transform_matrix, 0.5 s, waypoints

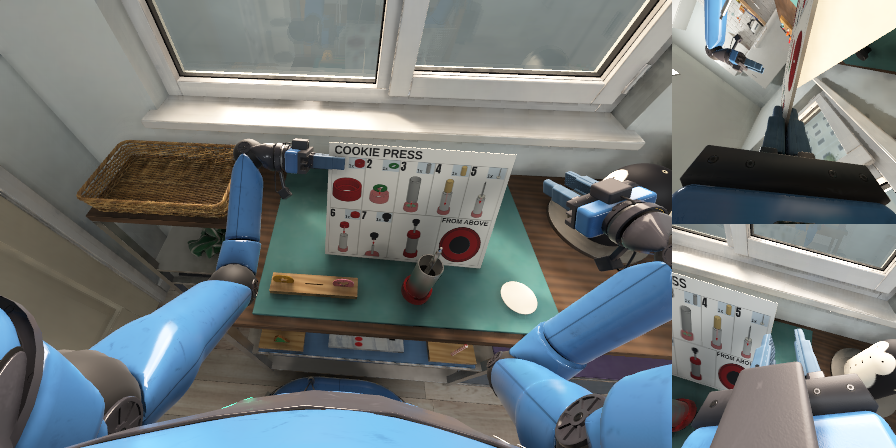R 500 -396 301, 92 15 -37, 27 -91 32, 30. L 606 31 234, -5 -100 0, 86 -4 -50, 7. Base. Camera 103 5 683, 58 4 -81, 7 -100 0
right matrix: 0.289 0.273 0.918 0.500 0.395 -0.907 0.145 -0.396 0.872 0.321 -0.370 0.301; gripper: 0.030
left matrix: -0.500 0.865 -0.050 0.606 0.026 -0.043 -0.999 0.031 -0.866 -0.500 -0.001 0.234; gripper: 0.007
base: 0.000 0.000 0.000

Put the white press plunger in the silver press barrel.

right matrix: 0.288 0.273 0.918 0.500 0.395 -0.907 0.146 -0.396 0.872 0.321 -0.369 0.301
left matrix: -0.498 0.861 -0.101 0.601 0.053 -0.086 -0.995 0.027 -0.866 -0.500 -0.003 0.234; gripper: 0.030
